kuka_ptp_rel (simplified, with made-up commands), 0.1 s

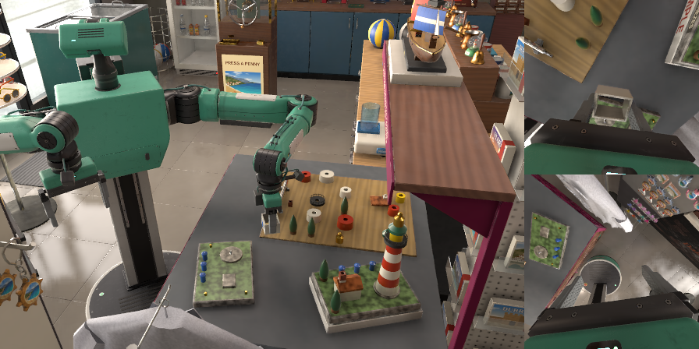R joints 118 35 -98 97 -66 95 -130, 565 -149 342, 0 1 -100, 19 -98 -1, 110. L joints 86 62 -85 108 88 -91 122, 553 345 133, 0 0 -100, 97 -24 0, 57. Torso joints 610. Base. Camera 1501 -85 954, -78 33 -53, 41 91 -2

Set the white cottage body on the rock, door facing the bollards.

R: PTP_REL {A1 0.47, A2 -0.18, A3 0.26, A4 -0.55, A5 0.45, A6 0.61, A7 -0.20}
L: PTP_REL {A1 1.80, A2 -3.24, A3 -1.14, A4 -1.62, A5 1.11, A6 -0.40, A7 0.80}
L: GRIP(47.2)
SET_torso({t1 -6.9})
